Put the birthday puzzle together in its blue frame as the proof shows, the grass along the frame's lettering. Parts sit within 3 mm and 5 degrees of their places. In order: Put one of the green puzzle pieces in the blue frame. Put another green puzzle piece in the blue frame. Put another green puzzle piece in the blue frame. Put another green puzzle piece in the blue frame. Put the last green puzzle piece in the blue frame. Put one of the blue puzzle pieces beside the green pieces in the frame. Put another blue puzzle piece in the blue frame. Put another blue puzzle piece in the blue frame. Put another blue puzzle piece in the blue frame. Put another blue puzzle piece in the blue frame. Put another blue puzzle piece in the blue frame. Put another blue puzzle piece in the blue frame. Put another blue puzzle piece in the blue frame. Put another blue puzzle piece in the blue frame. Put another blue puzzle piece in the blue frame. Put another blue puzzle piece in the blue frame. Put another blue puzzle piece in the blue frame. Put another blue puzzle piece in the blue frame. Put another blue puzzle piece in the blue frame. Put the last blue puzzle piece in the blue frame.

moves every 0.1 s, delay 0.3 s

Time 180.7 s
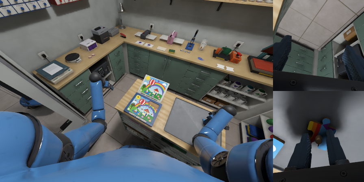C554 R655702314500600500404500473030e591643265 L433667379504594534401500512094e442646288

hold
hold
hold
R500497499
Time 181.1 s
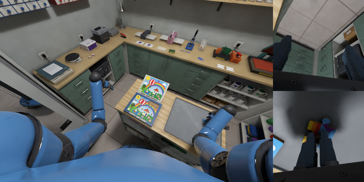C554 R655702314500600500404500472011e591643265 L433667379504594534401500512094e442646288

R500491499
R497484501500502500500
R492479503500504500500
R481478507500508500500
R465482514500516500500
